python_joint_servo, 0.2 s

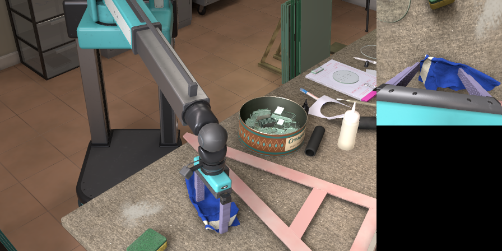R joints -25 83 356 0 -83 87, 838 362 794, 0 0 -100, -88 -47 0, 126. Torso joints 651. Camera 1827 329 1817, -81 -2 -59, -2 100 -1
arm.servo_j([-0.430, 1.446, 0.356, 0.004, -1.449, 1.513])
arm.gripper.move(0.126)
torso.move(0.651)

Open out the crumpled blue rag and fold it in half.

arm.servo_j([-0.430, 1.449, 0.355, 0.005, -1.442, 1.511])
